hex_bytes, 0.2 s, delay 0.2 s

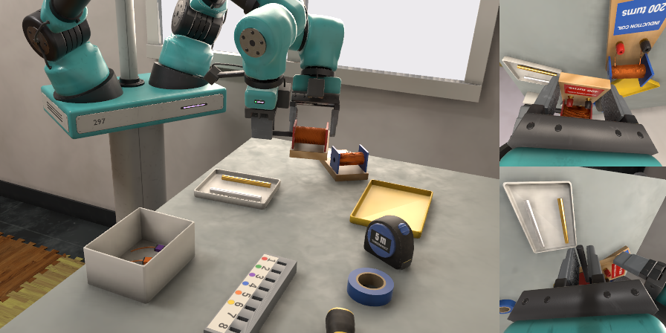R 34 333 930, 3 97 24, 17 -24 95, 17. L 138 355 998, -8 90 -43, 98 0 -18, 69. Camera 450, 1 41 91, 100 -3 0

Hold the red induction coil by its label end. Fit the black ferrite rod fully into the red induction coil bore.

801800800800800800D2C8007FF800800800800677
